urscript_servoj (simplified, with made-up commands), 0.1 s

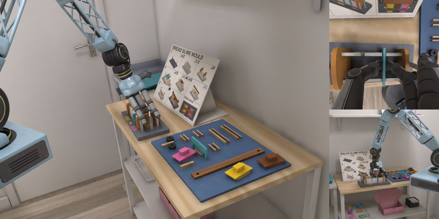R joints -20 39 -20 116 -9 18 139, 688 -25 72, 18 -24 -95, -58 -81 10, 0, tips 0 -13 175, 30 102 174, 0 9 177, -30 94 176. Torso joints 495. Camera -215 -858 633, 71 57 -42, 58 -81 -11
servoj([-0.3539, 0.6748, -0.3458, 2.0298, -0.1578, 0.3120, 2.4179])
rq_move(255)
set_thumb([0.000, -0.013, 0.175])
set_index([0.030, 0.102, 0.174])
set_middle([0.000, 0.009, 0.177])
set_ring([-0.030, 0.094, 0.176])
set_torso([0.495])

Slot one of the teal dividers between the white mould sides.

servoj([-0.3490, 0.6880, -0.3391, 2.0290, -0.1672, 0.2993, 2.4305])
set_thumb([0.000, 0.010, 0.163])
set_index([0.030, 0.108, 0.170])
set_middle([0.000, -0.028, 0.154])
